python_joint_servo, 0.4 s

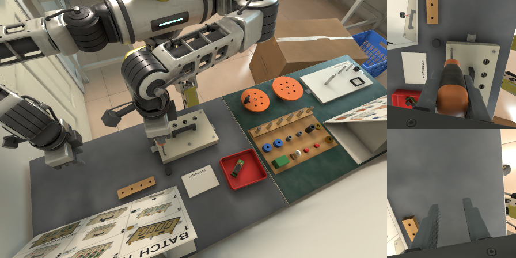R joints 86 97 -84 128 -89 91 -55, 291 -391 912, 0 0 -100, -100 8 0, 32. L joints 109 -17 -92 65 109 -92 -24, 377 -162 1007, 0 1 -100, -96 26 0, 29. Torso joints 359. Base. Camera 607 -212 1451, -40 26 -88, 48 88 5
right.servo_j([1.499, 1.695, -1.471, 2.228, -1.548, 1.589, -0.955])
right.gripper.move(0.032)
left.servo_j([1.899, -0.291, -1.600, 1.127, 1.906, -1.602, -0.420])
left.gripper.move(0.029)
torso.move(0.359)
base.move(0.000, 0.000, 0.000)

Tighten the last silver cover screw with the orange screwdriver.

right.servo_j([1.497, 1.695, -1.473, 2.228, -1.550, 1.586, -0.955])
left.servo_j([1.963, -0.298, -1.681, 1.126, 2.008, -1.544, 0.525])
left.gripper.move(0.001)
